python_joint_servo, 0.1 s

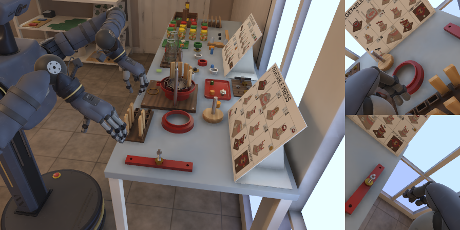R joints 98 61 -63 120 78 -98 55, 478 -248 203, 0 0 -100, 100 0 0, 96, tips 15 -12 123, 21 106 124, 4 106 125, -13 107 122, -28 104 102. L joints 116 34 -93 117 77 -85 83, 491 69 159, 1 1 -100, -100 3 -1, 20, tips 15 -30 125, 23 -64 125, 6 -64 125, -10 -40 66, -21 -39 60. Torso joints 580. Base. Camera 730 -795 689, -8 81 -59, 99 13 4
right.servo_j([1.706, 1.061, -1.099, 2.099, 1.369, -1.707, 0.967])
right.gripper.move(0.096)
right.move_thumb(0.015, -0.012, 0.123)
right.move_index(0.021, 0.106, 0.124)
right.move_middle(0.004, 0.106, 0.125)
right.move_ring(-0.013, 0.107, 0.122)
right.move_little(-0.028, 0.104, 0.102)
left.servo_j([2.021, 0.589, -1.629, 2.042, 1.340, -1.482, 1.440])
left.gripper.move(0.020)
left.move_thumb(0.015, -0.030, 0.125)
left.move_index(0.023, -0.064, 0.125)
left.move_middle(0.006, -0.064, 0.125)
left.move_ring(-0.010, -0.040, 0.066)
left.move_little(-0.021, -0.039, 0.060)
torso.move(0.580)
base.move(0.000, 0.000, 0.000)

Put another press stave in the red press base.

right.servo_j([1.708, 1.056, -1.099, 2.097, 1.370, -1.710, 0.969])
left.servo_j([2.004, 0.524, -1.669, 2.073, 1.307, -1.476, 1.560])
left.move_middle(0.006, -0.063, 0.125)
left.move_ring(-0.010, -0.040, 0.065)
